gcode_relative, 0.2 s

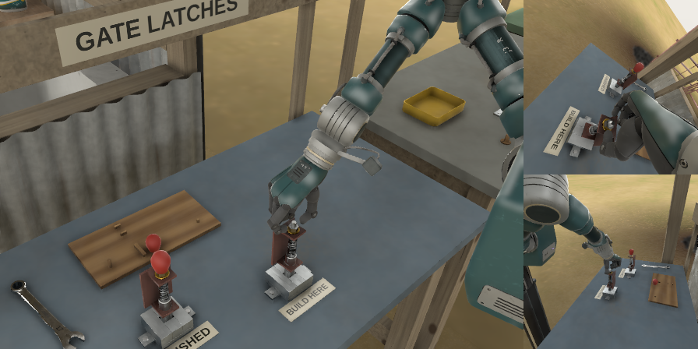R 420 32 154, 0 0 -100, 37 93 0, 17, tips 17 24 107, 17 70 108, 7 43 74, -10 40 66, -22 39 59. Base. Camera 103 683 837, 41 -68 -61, -84 -55 5

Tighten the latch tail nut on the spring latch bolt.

G91 G1 X0.9 Y0.8 Z0.2 A0.3 B-0.3 C6.7 S17.2
